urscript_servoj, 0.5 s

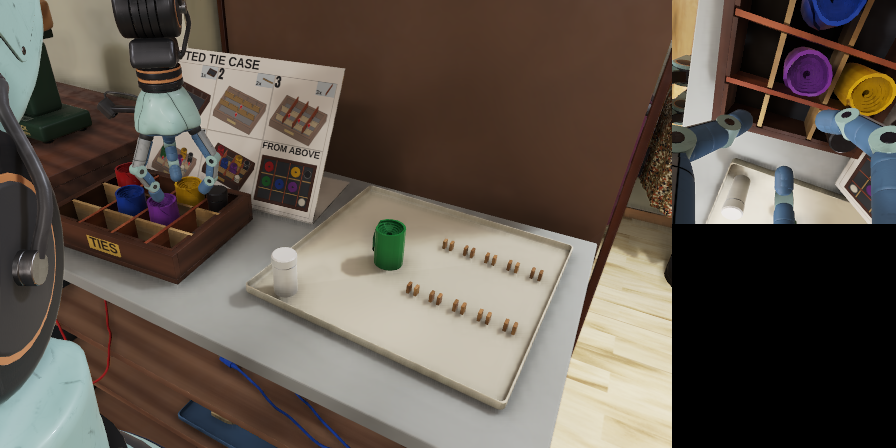R joints -34 38 97 -5 42 47, 431 294 122, -1 -2 -100, 99 -16 -1, 60, tips 0 -38 147, 33 19 146, -33 19 146. Torso joints 311. Base. Camera -64 -249 488, 75 40 -53, 48 -88 1
servoj([-0.5939, 0.6698, 1.6873, -0.0863, 0.7319, 0.8136])
rq_move(147)
set_thumb([0.000, -0.038, 0.147])
set_index([0.033, 0.019, 0.146])
set_middle([-0.033, 0.019, 0.146])
set_torso([0.311])
set_base([0.000, 0.000, 0.0000])

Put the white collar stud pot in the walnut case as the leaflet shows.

servoj([-0.3829, 0.5558, 1.9508, -0.0733, 0.5643, 0.6000])
